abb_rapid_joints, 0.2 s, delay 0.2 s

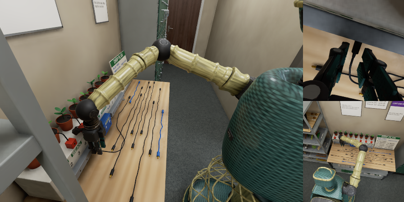R joints 110 10 61 82 -66 -69 59, 801 106 80, 0 0 -100, 6 -100 0, 28. Torso joints 563. Base. Camera 488 494 652, 13 -82 -55, -98 -17 3
MoveAbsJ [109.8,10.1,60.9,82.5,-65.7,-69.2,59.5], vmax, fine, tool0;
g_MoveTo 27.9;
Set_torso [563.0];
Set_base [0.0,0.0,0.0];

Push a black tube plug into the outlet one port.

MoveAbsJ [110.6,10.9,63.6,85.8,-66.9,-70.7,45.0], vmax, fine, tool0;
g_MoveTo 38.5;
